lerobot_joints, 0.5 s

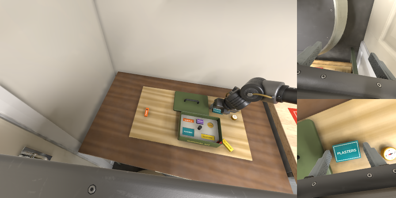R joints 77 44 -112 92 -47 -27 -37, 565 -356 849, 33 -6 -94, -18 -98 0, 74. L joints -11 3 -11 21 0 -4 0, 71 274 425, 9 0 -100, 21 98 2, 110. Torso joints 835. Camera 122 8 1520, 57 7 -82, 12 -99 0
{"right_j1.pos": 76.8, "right_j2.pos": 44.2, "right_j3.pos": -111.8, "right_j4.pos": 92.0, "right_j5.pos": -47.3, "right_j6.pos": -26.7, "right_j7.pos": -36.8, "right_grip.pos": 68, "left_j1.pos": -10.5, "left_j2.pos": 3.1, "left_j3.pos": -11.5, "left_j4.pos": 20.5, "left_j5.pos": -0.1, "left_j6.pos": -4.4, "left_j7.pos": -0.5, "left_grip.pos": 100, "t1.pos": 834.8}

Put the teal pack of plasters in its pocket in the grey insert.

{"right_j1.pos": 76.8, "right_j2.pos": 44.3, "right_j3.pos": -111.8, "right_j4.pos": 92.0, "right_j5.pos": -47.3, "right_j6.pos": -26.7, "right_j7.pos": -36.9, "right_grip.pos": 50, "left_j1.pos": -10.5, "left_j2.pos": 3.1, "left_j3.pos": -11.5, "left_j4.pos": 20.6, "left_j5.pos": -0.1, "left_j6.pos": -4.4, "left_j7.pos": -0.5, "left_grip.pos": 100, "t1.pos": 834.8}
